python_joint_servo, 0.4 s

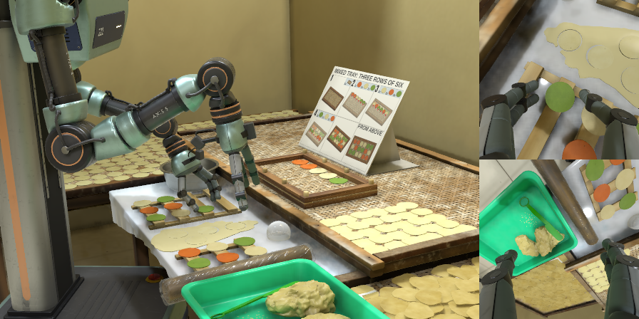R joints 3 6 117 7 -108 -87, 452 -260 229, 20 0 -98, 0 100 0, 126, tips 0 -75 146, 12 74 147, -12 74 147. L joints -40 4 110 20 -43 46, 281 208 44, 46 -20 -86, -56 -82 -11, 62, tips 0 40 145, 12 -39 147, -12 -39 146. Torso joints 497. Base. Camera 599 -1537 653, -12 96 -27, 99 11 -5
right.servo_j([0.047, 0.109, 2.040, 0.114, -1.880, -1.520])
right.gripper.move(0.126)
right.move_thumb(0.000, -0.075, 0.146)
right.move_index(0.012, 0.074, 0.147)
right.move_middle(-0.012, 0.074, 0.147)
left.servo_j([-0.702, 0.076, 1.923, 0.348, -0.743, 0.801])
left.gripper.move(0.062)
left.move_thumb(0.000, 0.040, 0.145)
left.move_index(0.012, -0.039, 0.147)
left.move_middle(-0.012, -0.039, 0.146)
torso.move(0.497)
base.move(0.000, 0.000, 0.000)

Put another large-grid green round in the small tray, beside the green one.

left.servo_j([-0.689, 0.073, 1.892, 0.354, -0.727, 0.790])
left.gripper.move(0.053)
left.move_thumb(0.000, 0.032, 0.145)
left.move_index(0.012, -0.031, 0.147)
left.move_middle(-0.012, -0.031, 0.146)
